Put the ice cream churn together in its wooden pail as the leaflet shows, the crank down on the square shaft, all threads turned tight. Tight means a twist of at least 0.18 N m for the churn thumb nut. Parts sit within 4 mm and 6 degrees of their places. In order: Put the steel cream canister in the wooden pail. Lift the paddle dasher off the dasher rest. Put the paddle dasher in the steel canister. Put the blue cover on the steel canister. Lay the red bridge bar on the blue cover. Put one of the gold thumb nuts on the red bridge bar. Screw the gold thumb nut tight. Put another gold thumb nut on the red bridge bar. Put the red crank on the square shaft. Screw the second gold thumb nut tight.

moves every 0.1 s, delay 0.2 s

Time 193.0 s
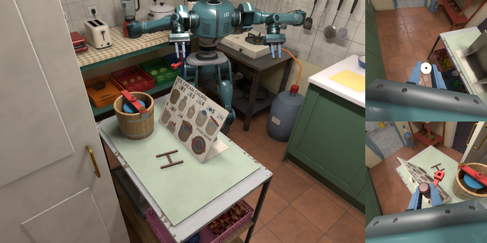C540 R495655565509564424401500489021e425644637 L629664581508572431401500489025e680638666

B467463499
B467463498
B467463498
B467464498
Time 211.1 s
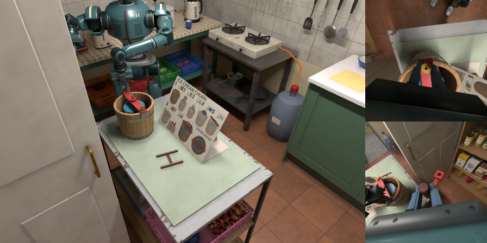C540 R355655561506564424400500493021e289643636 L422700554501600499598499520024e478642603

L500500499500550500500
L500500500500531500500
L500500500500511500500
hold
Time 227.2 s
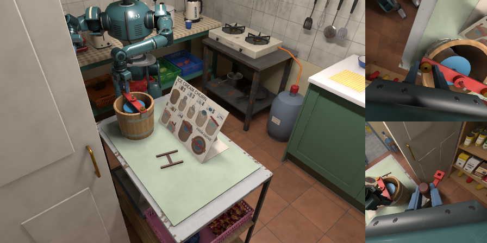C540 R356655561506564424400500493021e289644636 L422700554501600499577498436035e478643603

L500499500500446500500
L500500500500445500500
L500500500500445500500
L500500500500445500500
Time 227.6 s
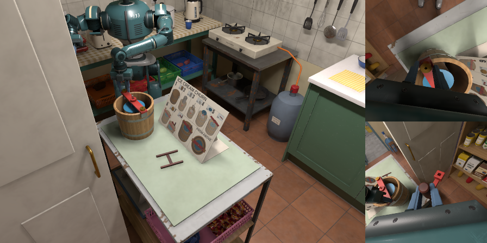C540 R356655561506564424400500493021e289643636 L422700554501600499600499505035e478641603

L500500500500445500500
L500500500500446500500
L500500500500446500500
L500500500500445500500
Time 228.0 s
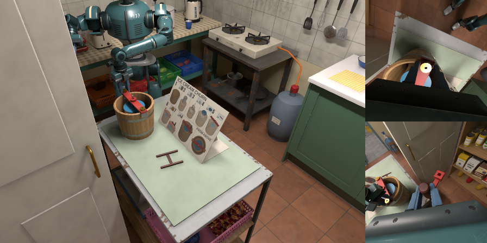C540 R355655561506564424400500493021e289643636 L422700554501600499564500577035e478641603

L500500500500445500500
L500499500500445500500
L500499500500445500500
L500500500500446500500
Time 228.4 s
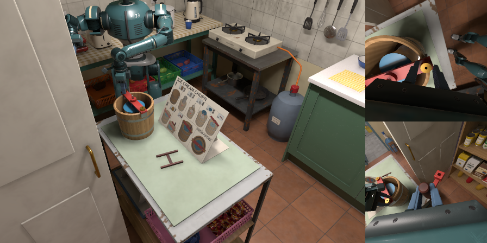C540 R356655561506564424400500493021e289643636 L422700554501600499475501597035e478641603

L500501500500446499500
L500500500500445499500
L500500501500445500500
L500500501500445500500
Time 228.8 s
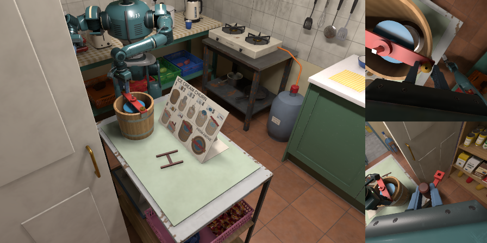C540 R356655561506564424400500493021e289643636 L422700554502600499418502557035e477641603

L501500500500445500500
L500500500500446500500
L500500500500446500500
L500500500500445500500
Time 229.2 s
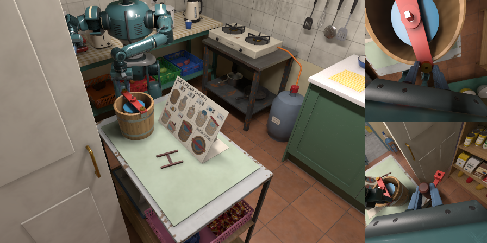C540 R356655561506564424400500493021e289643636 L422700554501600499406501467035e478640603

L500500500500445500500
L500500500500445500500
L500500500500445500500
L500500500500446499500e497495500
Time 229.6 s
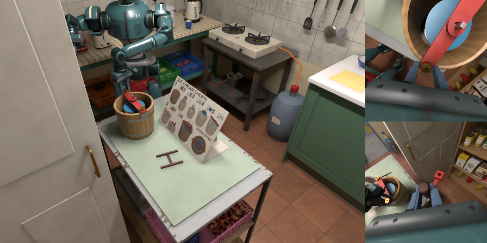C540 R356655561506564424400500493021e289643636 L422700554501600499461499408035e478639603

L500500500500446499500
L499500500500458500500
L500500500500480501500
L501500500500495500500
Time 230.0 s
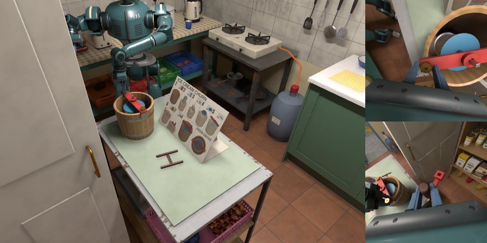C540 R355655561506564424400500493021e289644636 L422700554502600499535498406035e477638603

hold
L499500500500500500465
hold
hold
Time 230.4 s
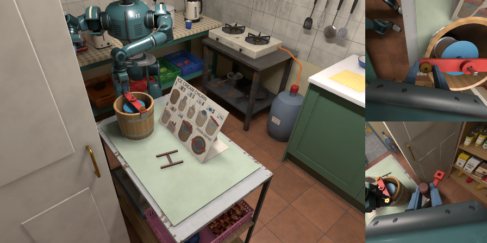C540 R356655561506564424400500493021e289644636 L422700554502600499539498408035e477638603

hold
hold
hold
L501500500500513500500
L501500500500535500500
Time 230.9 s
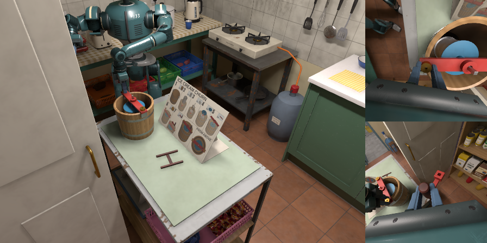C540 R356655561506564424400500493021e289644636 L422700554501600499539498408026e477638603

L500500500500549500500
L500500500500554500500
L500500500500555500500
L500500500500555500500
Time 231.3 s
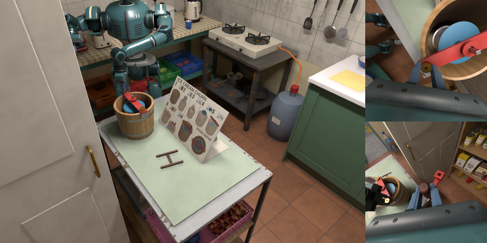C540 R356655561506564424400500493021e289644636 L422700554501600499486499401026e477638603

L501500500500554500500
L501500500500554500500
L500500500500555500500
L500500500500555500500
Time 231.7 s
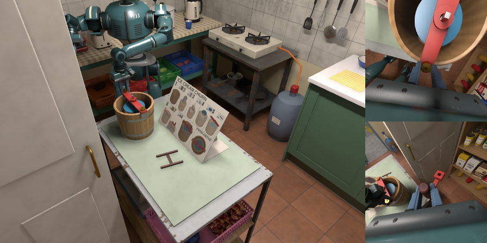C540 R355655561506564424400500493021e289644636 L422700554501600498412500453026e478640603

L500500500500555500500
L500500500500555500500
L500500500500555500500
L501500500500554500500
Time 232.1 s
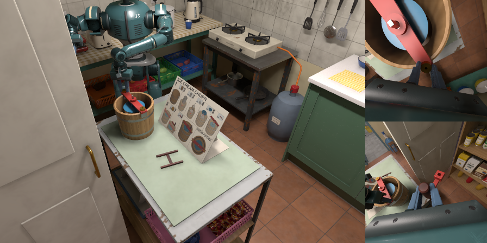C540 R356655561506564424400500493021e289644636 L422700554501600498406502534026e478641603

L501500500500554500500
L500500500500555500500
L500500500500555500500
L500500500500555500500
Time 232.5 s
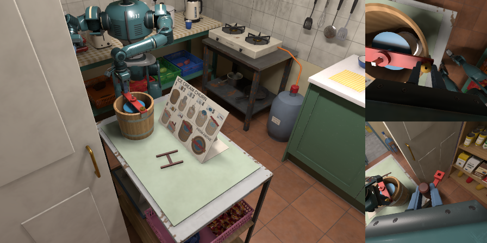C540 R355655561506564424400500493021e289644636 L422700554501600499452502588026e478641603

L500500500500555500500
L500500500500555500500
L500500500500555500500
L500500500500555500500
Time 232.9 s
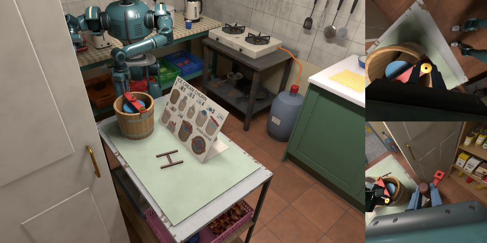C540 R356655561506564424400500493021e289644636 L422700554501600499533501594026e478642603

L500500500500555500500
L500500500500555500500
L500500500500554500500
L500500500500554500500
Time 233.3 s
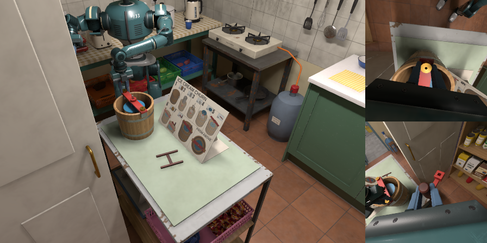C540 R356655561506564424400500493021e289644636 L422700554501600499596499529026e478642603

L500500500500555500500
L500499500500555500500
L500499500500543500500
L500499500500520500500
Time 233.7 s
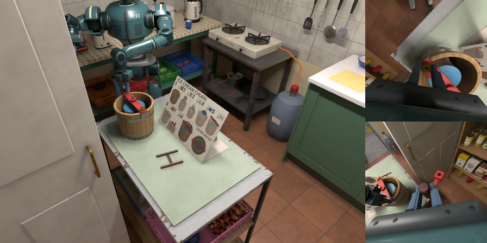C540 R356655561506564424400500493021e289644636 L422700554501600499591498459026e478643603

L500499500500505500500
hold
hold
hold
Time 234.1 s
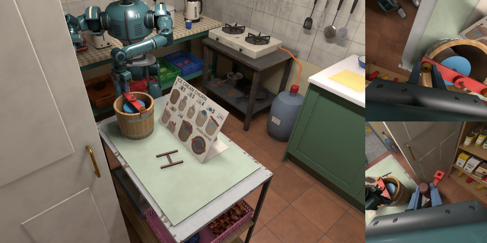C540 R355655561506564424400500493021e289644636 L422700554501600499576498435026e478643603

hold
L501499500
hold
hold
L501498500500500500510
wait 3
L499501501500488500500
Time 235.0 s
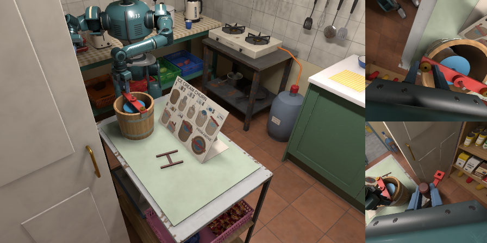C540 R356655561506564424400500493021e289644636 L422700554501600499576498435036e478642603

L500501501500467500500
L500500500500453500500
L500500500500449500500
L500500500500448500500
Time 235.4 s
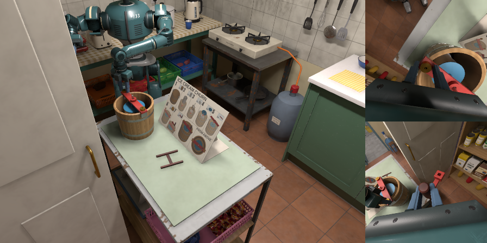C540 R356655561506564424400500493021e289644636 L422700554501600499593498463036e478643603

L500500500500448500500
L500500500500448500500e499495500
L500500500500448500500
L500500500500448500500
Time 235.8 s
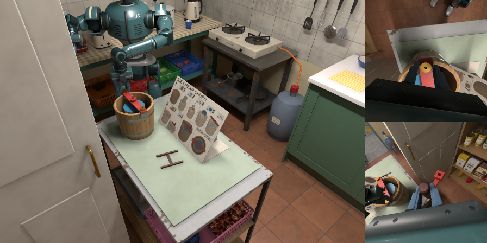C540 R356655561506564424400500493021e289644636 L422700554501600499592499539036e478642603

L500500500500448500500
L500500500500448500500
L500500500500448500500
L500500500500448500500
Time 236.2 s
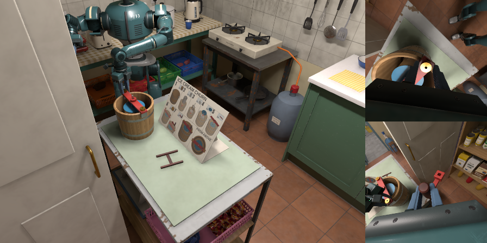C540 R356655561506564424400500493021e289644636 L422700554501600499527500596036e478641603

L500500500499448500500
L500500500500448500500
L500500500500449500500
L500500500500449499500
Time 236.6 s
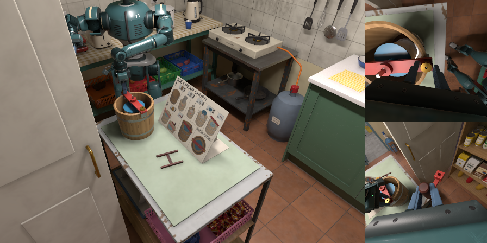C540 R356655561506564424400500493021e289644636 L422700554501600499450501587036e478640603

L500500500500448500500
L500500500500459500500
L500500500500481500500
L500499501500496500500
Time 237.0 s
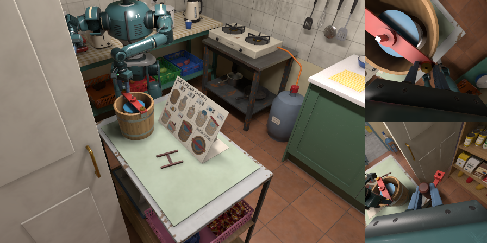C540 R356655561506564424400500493021e289644636 L422700554501600499405502533036e478640603

hold
L500500500500500500464
hold
hold
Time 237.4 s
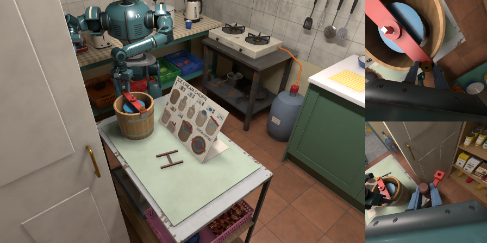C540 R356655561506564424400500493021e289644636 L422700554501600499404502529036e478640603

hold
hold
hold
L501500500500511500500
L501500500500529500500
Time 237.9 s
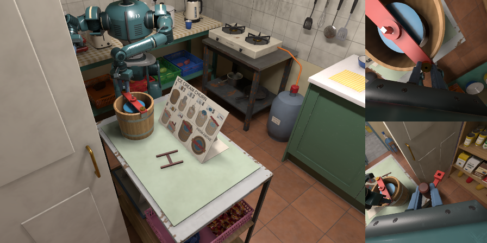C540 R355655561506564424400500493021e289644636 L422700554501600499404502529024e478640603

L500500500500542500500
L500500500500546500500
L500500500500538500500
L500500500500522500500
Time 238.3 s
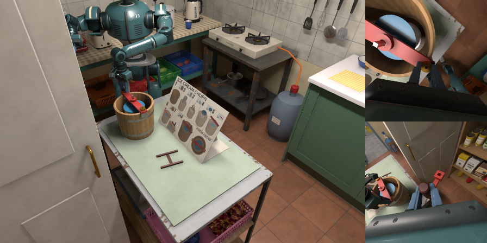C540 R356655561506564424400500493021e289644636 L422700554501600499428502569024e478641603

L500500500500511500500
L500500500500508500500
L500500500500508500500
L500500500500508500500
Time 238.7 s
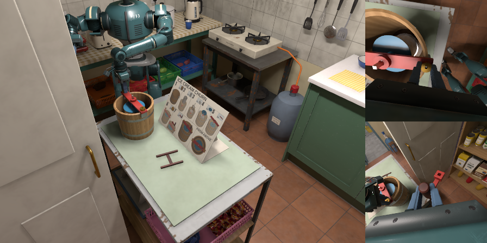C540 R356655561506564424400500493021e289644636 L422700554501600499452502587024e478641603

L500500500500512500500
L500500500500519500500
L500500500500523500500
L500500500500524500500
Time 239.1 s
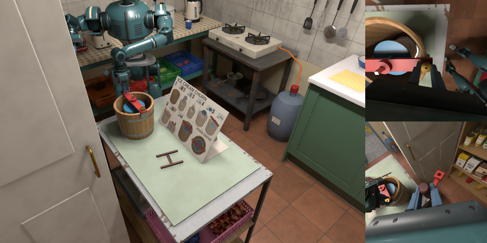C540 R356655561506564424400500493021e289644636 L422700554501600499465502594024e478641603

L500500500500524500500
L500500500500524500500
L500500500500524500500
L500500500500525500500
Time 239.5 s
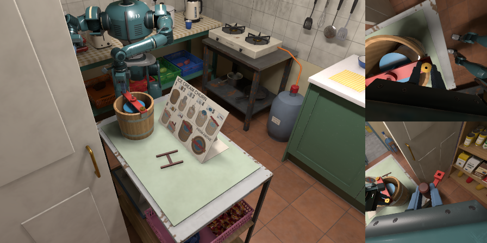C540 R356655561506564424400500493021e289644636 L422700554501600499505501600024e478641603

L500500500500521500500
L500500500500515500500
L500500500500498500500
hold
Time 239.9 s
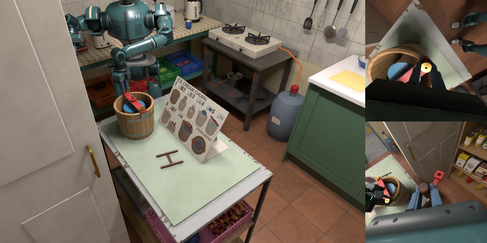C540 R356655561506564424400500493021e289644636 L422700554501600499534501594024e478641603

L500500500500496500500
hold
hold
L500500500500499500521
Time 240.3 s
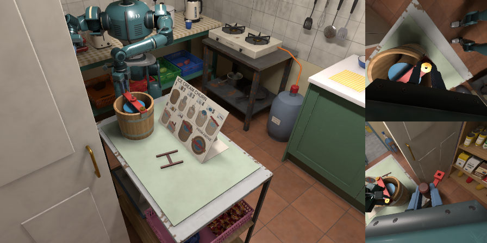C540 R356655561506564424400500493021e289644636 L422700554501600499533501594024e478641603

hold
hold
hold
hold
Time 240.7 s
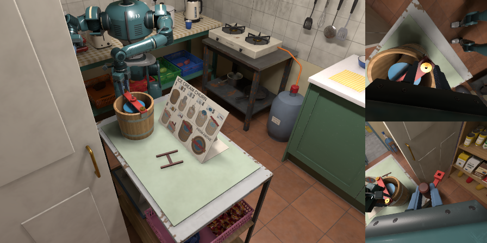C540 R356655561506564424400500493021e289644636 L422700554501600499532501595045e478641603

hold
hold
hold
L500501500
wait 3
R504501499500498500500 L500495500
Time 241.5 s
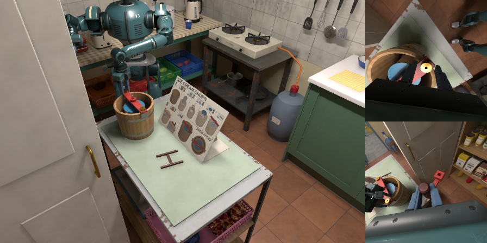C540 R356655561506564424400500493021e289644636 L422700554501600499532501595045e478642603

R509503498500495500500 L500490500
R516506496500492500500 L501483500500499500500
R522508495499488500500 L503478501500497501506
R528510494499485500500 L507477503501494503500
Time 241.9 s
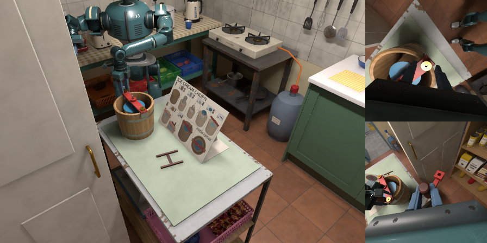C540 R358656560509565424401500488021e289644635 L422697554501600499532501595045e478640603

R532512493500483500500 L511480504501491504514
R534513492500482500500 L514485505502487505500
R533513493499482500500 L517490506502485506505
R533512494499482500500 L518492506501484507500
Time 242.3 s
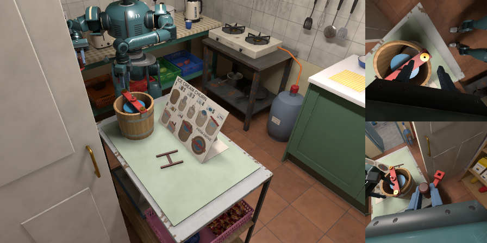C540 R371661557527564428406500465021e292647631 L425688555497600499521501598059e483636604

R533512494500482499500 L519492506500483508500
R533512493500483499500e511505486 L519492506500483508500
R532512494499483500500 L519492506500483508500
R532511494499482500500 L519493506500483507500
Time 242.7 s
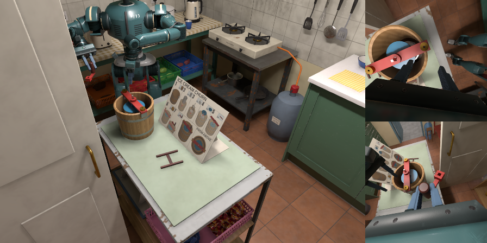C540 R388668554548564440422501438021e298651623 L434684558484599497492502600064e499636608

R532513495500482500500 L519492505499483507503
R532513494500482500500 L519492505498483507500
R531512494500483500500 L519492505498483507500
R531512495499483500500 L519492505498483507500
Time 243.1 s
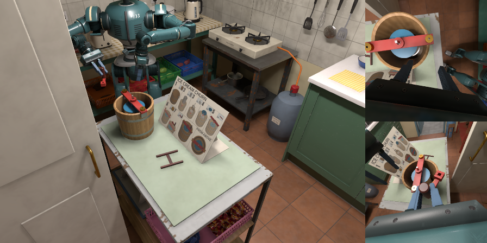C540 R400672552561564453439500421021e303653618 L442681560475597491470501595067e510637612

R531512495499483500500 L519492504497484507500
R528511496500484499500 L520492504496484507500
R523509497500486499500 L520492504496483506500
R516506497499490500500 L520492504496483506500
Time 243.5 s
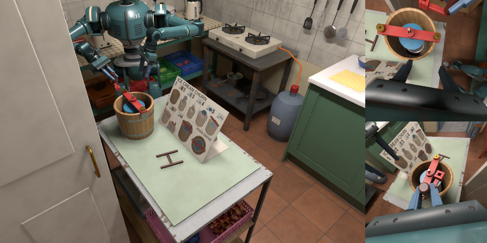C540 R414678549572563470462500408021e313657610 L450677562469593479446501584067e522637621

R510504498499494500500 L520492504495483506500
R505502499500497500500 L521492504495483505500
R503501500 L521492504494483504500
R501500499500499500500 L521492504494483504500
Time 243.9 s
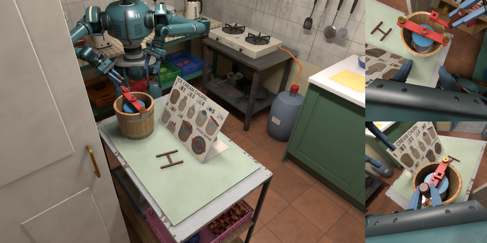C540 R420681548575563480475500403021e321660606 L459674564468587464426500567067e532638631

R501500500 L521492504494484504500
L522491504494484504500
L522491504493483503500
L522492504493483503500e509496520
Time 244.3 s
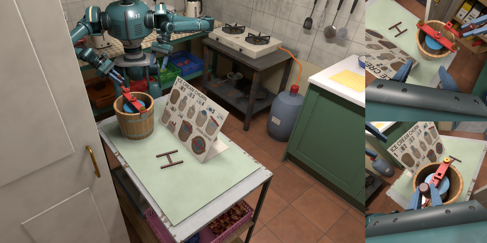C540 R421681548575563482476501403021e322660605 L468670566473581448411501546067e539638641

L522492504493483502500e509498519
L523492504493483502500e507500517
L523492504493483501500
L522492504493484501500
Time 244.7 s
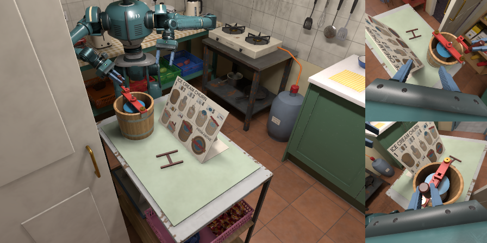C540 R421681548575563482476501403021e322661605 L478666568486574434402500522067e543638650

L520492504493486500500
L516494504495489500500
L510496502497492500500
L506498501498495500500
